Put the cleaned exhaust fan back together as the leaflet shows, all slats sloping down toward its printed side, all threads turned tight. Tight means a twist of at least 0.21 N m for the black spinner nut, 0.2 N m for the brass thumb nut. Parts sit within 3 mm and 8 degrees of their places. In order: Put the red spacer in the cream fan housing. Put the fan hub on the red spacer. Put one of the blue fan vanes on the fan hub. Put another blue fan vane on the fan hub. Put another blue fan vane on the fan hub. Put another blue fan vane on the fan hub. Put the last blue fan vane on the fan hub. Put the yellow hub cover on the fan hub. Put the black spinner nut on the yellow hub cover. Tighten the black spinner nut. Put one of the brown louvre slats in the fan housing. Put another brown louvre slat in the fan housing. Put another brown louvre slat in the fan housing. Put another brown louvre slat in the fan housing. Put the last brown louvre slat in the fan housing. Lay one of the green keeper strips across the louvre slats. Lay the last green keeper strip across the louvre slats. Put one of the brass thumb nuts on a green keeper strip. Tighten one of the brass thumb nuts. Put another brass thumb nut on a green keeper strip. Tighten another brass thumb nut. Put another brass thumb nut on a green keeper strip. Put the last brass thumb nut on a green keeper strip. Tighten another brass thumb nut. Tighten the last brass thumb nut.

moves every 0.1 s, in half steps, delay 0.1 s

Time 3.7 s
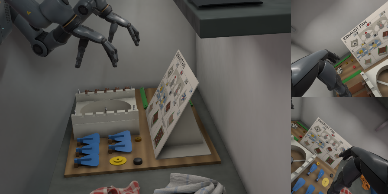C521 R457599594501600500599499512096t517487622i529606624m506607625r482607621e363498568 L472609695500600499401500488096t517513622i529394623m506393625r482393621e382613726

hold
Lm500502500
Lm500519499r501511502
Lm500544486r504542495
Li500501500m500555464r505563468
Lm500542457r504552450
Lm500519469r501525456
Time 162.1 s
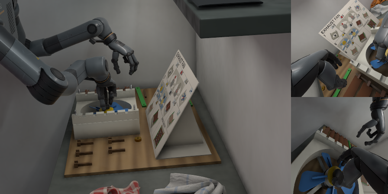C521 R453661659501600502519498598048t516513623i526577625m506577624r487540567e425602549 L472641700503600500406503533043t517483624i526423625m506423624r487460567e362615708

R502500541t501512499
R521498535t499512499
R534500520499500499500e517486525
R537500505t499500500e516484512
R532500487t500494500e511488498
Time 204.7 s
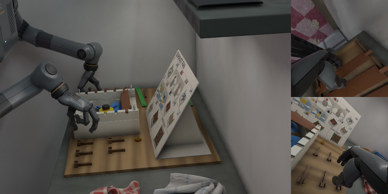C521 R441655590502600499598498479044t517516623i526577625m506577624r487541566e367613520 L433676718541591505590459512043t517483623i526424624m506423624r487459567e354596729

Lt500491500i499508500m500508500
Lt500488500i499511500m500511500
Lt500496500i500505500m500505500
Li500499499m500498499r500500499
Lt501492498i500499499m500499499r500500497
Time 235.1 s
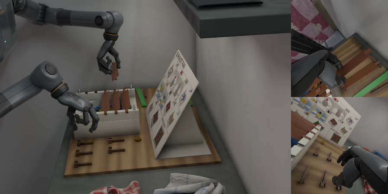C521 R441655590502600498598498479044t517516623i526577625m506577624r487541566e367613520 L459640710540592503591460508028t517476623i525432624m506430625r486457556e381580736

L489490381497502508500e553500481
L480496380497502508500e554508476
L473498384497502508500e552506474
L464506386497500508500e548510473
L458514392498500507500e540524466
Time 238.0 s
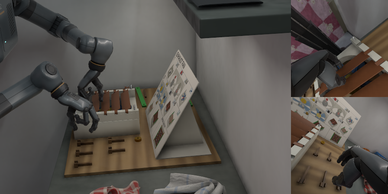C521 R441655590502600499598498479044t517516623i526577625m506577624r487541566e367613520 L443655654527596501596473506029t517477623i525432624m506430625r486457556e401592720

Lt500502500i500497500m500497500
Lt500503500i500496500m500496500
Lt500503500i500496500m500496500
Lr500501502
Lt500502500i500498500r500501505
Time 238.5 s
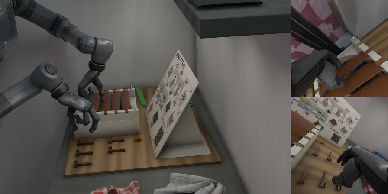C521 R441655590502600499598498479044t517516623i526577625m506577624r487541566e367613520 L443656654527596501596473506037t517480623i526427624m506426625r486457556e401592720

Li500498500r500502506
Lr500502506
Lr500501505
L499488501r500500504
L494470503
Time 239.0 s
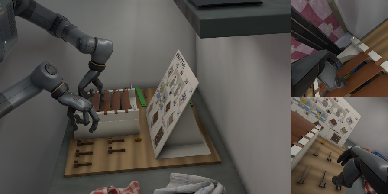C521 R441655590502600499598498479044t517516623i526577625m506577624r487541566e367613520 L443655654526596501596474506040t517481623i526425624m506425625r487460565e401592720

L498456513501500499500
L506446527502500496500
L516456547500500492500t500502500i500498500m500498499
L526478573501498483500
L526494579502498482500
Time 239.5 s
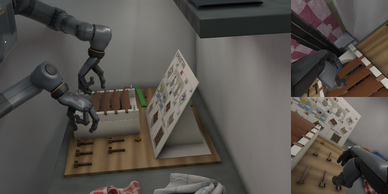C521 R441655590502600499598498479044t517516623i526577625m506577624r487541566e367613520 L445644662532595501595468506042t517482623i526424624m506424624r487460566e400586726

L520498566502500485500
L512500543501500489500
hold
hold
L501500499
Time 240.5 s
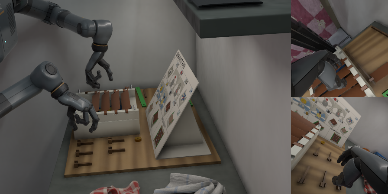C521 R441655590502600499598498479044t517516623i526577625m506577624r487541566e367613520 L452643676542591502590458505044t517483623i526423624m506423624r487460566e391580733

L573488598503504494500e483530491
L564488623503502497500e479534489
L545494635e475534490
L521500633500496503500e475532490
L500504610500496506500e479526492
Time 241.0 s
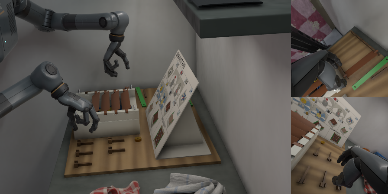C521 R441655590502600499598498479044t517516623i526577625m506577624r487541566e367613520 L468641706544590502590456504044t517483623i526423624m506423624r487460566e387588731

L492506577500496506500e485518495
L494504541500498503500e492508497
hold
hold
L499500499
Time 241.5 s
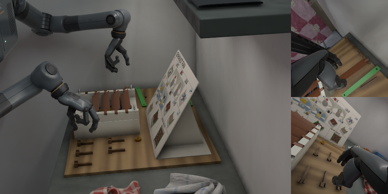C521 R441655590502600498598498479044t517516623i526577625m506577624r487541566e367613520 L467642721541591502591459506044t517483623i526423624m506423624r487460566e383592729

hold
hold
L500496500e503492506
L500510500e501484510
L500544500e502482511
L500580500e504492504
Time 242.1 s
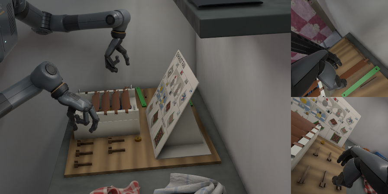C521 R441655590502600499598498479044t517516623i526577625m506577624r487541566e367613520 L467642721541591503591459506044t517483623i526423624m506423624r487460566e383590730

L500602500
L500602500
L499584499
L499550499
L497522500
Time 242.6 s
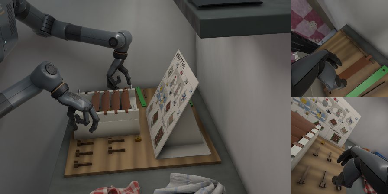C521 R441655590502600498598498479044t517516623i526577625m506577624r487541566e367613520 L467666721541591502591459506044t517483623i526423624m506423624r487460566e385593728

hold
hold
hold
hold
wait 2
L507514499
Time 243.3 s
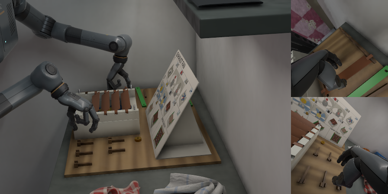C521 R441655590502600499598498479044t517516623i526577625m506577624r487541566e367613520 L467669721541591502591459506044t517483623i526423624m506423624r487460566e385594727

L514528498500498500500
L514532498
L513528499
L506516500
L503504500
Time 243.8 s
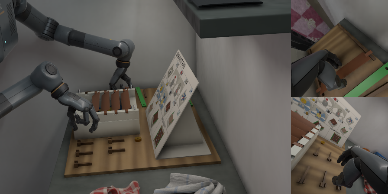C521 R441655590502600499598498479044t517516623i526577625m506577624r487541566e367613520 L470675720541591503591459507044t517483623i526423624m506423624r487460566e389596724

hold
Lt500497500i500502500m500502500
Lt500491500i499507500m500508500
Lt500488500i499511500m500511500
Lt500490500i499510500m500511500
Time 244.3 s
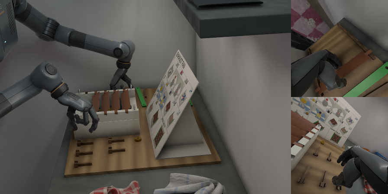C521 R441655590502600499598498479044t517516623i526577625m506577624r487541566e367613520 L470676720541591503591459507035t517478623i526427624m506427624r487460566e390596723

Lt501499500i500498500m500498500
Lt501496499i500497500m500498499r500500498
Lt501495498m500499499r500500497
Lt501491498i500504499m500505499
Lr500500497
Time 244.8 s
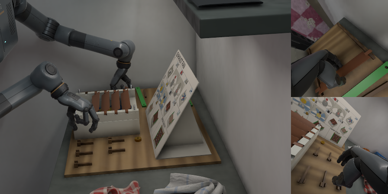C521 R441655590502600499598498479044t517516623i526577625m506577624r487541566e367613520 L470676720541591503591458507031t517477623i526429624m506429624r487460565e390596723

Li500504500r500500497
Li500501500
Lr500500497
Lt500492499
L499500501
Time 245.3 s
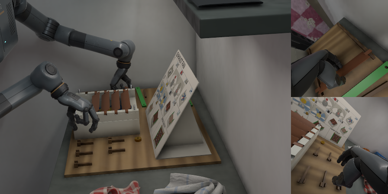C521 R441655590502600499598498479044t517516623i526577625m506577624r487541566e367613520 L470676720541591503591458507028t517476623i525432624m506430624r487460561e390596724

L499498501r500499498
L500496500
L500494500
L500486500r500499499
L499466499
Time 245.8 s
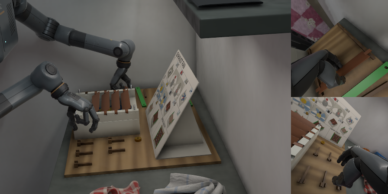C521 R441655590502600498598498479044t517516623i526577625m506577624r487541566e367613520 L470675721541591503591459507028t517475623i526431624m506429625r487459558e389596724

L499440499
L501412499
L502392493
L504388472499500501500e506458524
L505396446e522446524
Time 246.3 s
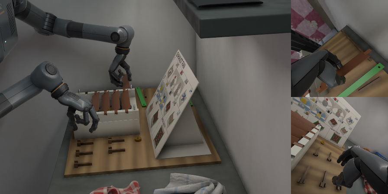C521 R441655590502600498598498479044t517516623i526577625m506577624r487541566e367613520 L470653719541591503591458507028t517474623i526431624m506429625r487458557e387588731

L503426417498500504500e533452513
L498458394498500507500e541470498
L490482382498500507500e542490486
L476496379498500507500e538498482
L460502385498500507500e526508481
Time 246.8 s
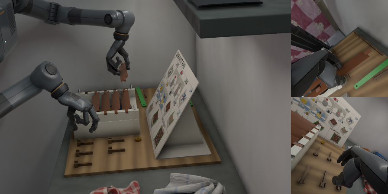C521 R441655590502600498598498479044t517516623i526577625m506577624r487541566e367613520 L469639696538592502592462507028t517474623i526431624m506429625r487458557e395581731

L449500390500500506500e522508483
L435502396500500506500e517502489
L424502404498500507500
L413502414497500508500
L409506426498500507500t501494499m500506498r500499499
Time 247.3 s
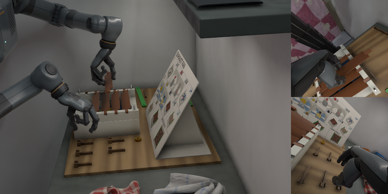C521 R441655590502600498598498479044t517516623i526577625m506577624r487541566e367613520 L453639667533594503594467507028t517474623i526431624m506429625r487458557e401582727

L415524442498500504500
L430542458498500504500
L456552475
L482550489
L496532498
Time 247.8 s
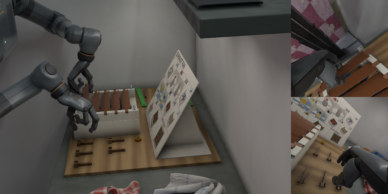C521 R441655590502600499598498479044t517516623i526577625m506577624r487541566e367613520 L433647653529596502595471508028t517475623i526431624m506429625r486457556e397590724

hold
hold
hold
hold
hold
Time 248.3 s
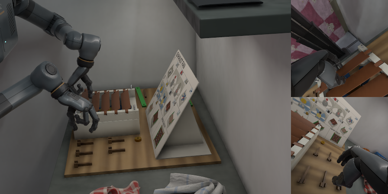C521 R441655590502600499598498479044t517516623i526577625m506577624r487541566e367613520 L433651653529596502595471508028t517475623i526431624m506429625r486457556e397591724

hold
L500508500499502501500
L500514500497502503500
L500518500497502503500
L501518501
L500512500
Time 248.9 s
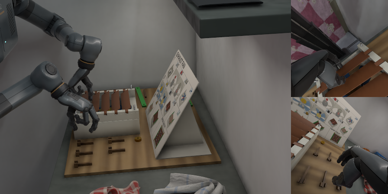C521 R441655590502600499598498479044t517516623i526577625m506577624r487541566e367613520 L433654653527596500596473507028t517475623i526431624m506429625r486457556e396592723

hold
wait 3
Lt500497499i500501500m500503499
Lt500501500i500501500m500501500
Li500499500m500499500
Lt500502500i500498500m500498500
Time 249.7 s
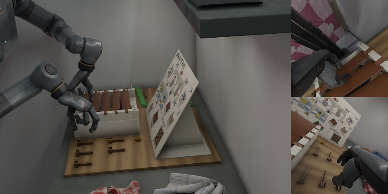C521 R441655590502600499598498479044t517516623i526577625m506577624r487541566e367613520 L433655653527596500596473507029t517476623i526431624m506429625r486457556e396592723

Lt500502500i500497500m500497500
Lt500503500i500496500m500496500
Lt500504500i500496500r500501502
Lt500504500r500502506
Lr500503506
Lr500502507
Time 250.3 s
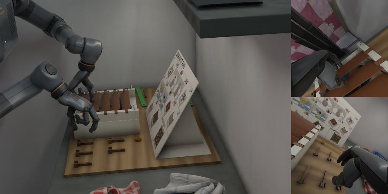C521 R441655590502600499598498479044t517516623i526577625m506577624r487541566e367613520 L433655653527596500596473507039t517480623i526426624m506424625r487458560e396592723

L500498500r500501505
hold
L499486501
L496466501r500500501
L505452512
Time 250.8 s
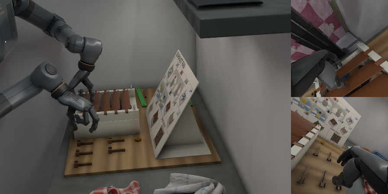C521 R441655590502600499598498479044t517516623i526577625m506577624r487541566e367613520 L433653653527596500596473507040t517481623i526425624m506424625r487460566e396591724

L523450531
L536464546
L540488550
L532500538
L516502518
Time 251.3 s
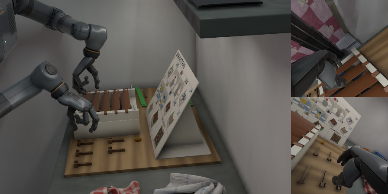C521 R441655590502600499598498479044t517516623i526577625m506577624r487541566e367613520 L439644661527596500596473507040t517481623i526425624m506424625r487460567e396585728

hold
hold
hold
Lt500501501i500498501m500501499
Lt500508501i501491502m500510495
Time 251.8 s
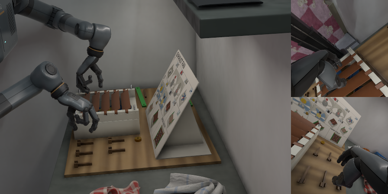C521 R441655590502600499598498479044t517516623i526577625m506577624r487541566e367613520 L441645664527596500596473507040t517481623i526425624m506424625r487460567e396584729

Lt500518501i502481502m500522480
Lt500526499i502478500m500529462
Lt500524497i502479497m500521458
Lm500509475
Lm500502491
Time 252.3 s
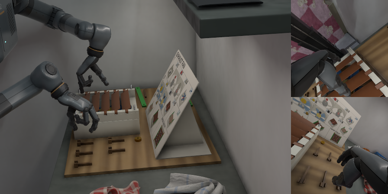C521 R441655590502600499598498479044t517516623i526577625m506577624r487541566e367613520 L441645664527596500596473507065t517509623i529398625m506456582r487460567e396584729

Lm500500495
Lm500500496
hold
Lt500495501i499503501
L508492509t500486502i499512501
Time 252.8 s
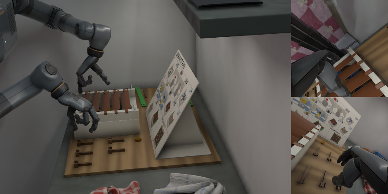C521 R441655590502600499598498479044t517516623i526577625m506577624r487541566e367613520 L441645664527596500596473507070t517512622i529395624m506456575r487460567e396584729

L517484522t500483499i498516499
L525482531t501485494i499513497
L528486534t500487487i499511490
L529492535t500488486i499512486
L528496534t500489490i499511488
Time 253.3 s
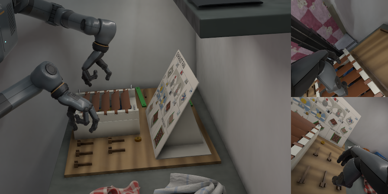C521 R441655590502600499598498479044t517516623i526577625m506577624r487541566e367613520 L447641671527596500596473507036t517489614i527417618m506456575r487460567e396581730

L520498522t500491496i499510494
Lt500498499i500501499m500500499r500500499
Li500501500r500499500
Lt500501500i500501500m500499500
Lt501497500i500505499m500500499r500500499
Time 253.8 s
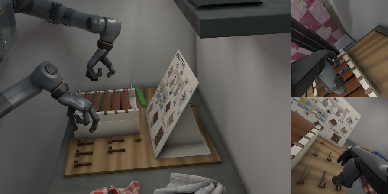C521 R441655590502600499598498479044t517516623i526577625m506577624r487541566e367613520 L450641674527596500596473507024t517481608i526426609m506456574r487460566e397580731

Lt500499500i500501500m500500501r500501500
L503500500501498499500t500499500i500501500
L511500501502490496500t500497499i500503499m500500499r500500499
L524500497500478492500t500501500i500501500m500500501r500500501e497514494
L537502496501466486500t500499500m500500501e496524490
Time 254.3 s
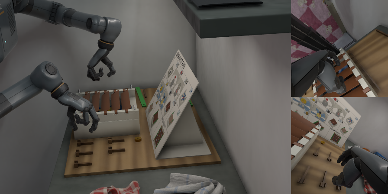C521 R441655590502600499598498479044t517516623i526577625m506577624r487541566e367613520 L452641674529596502595471512019t517479607i526430609m506456574r487460566e397580731

L548502497499454482500m500500501r500500501e496528487
L560502497498442480500i500499500e495534483
L569500502497430479500e494538478
L572500508493420477500e490542477
L574502516490408477500e486546475
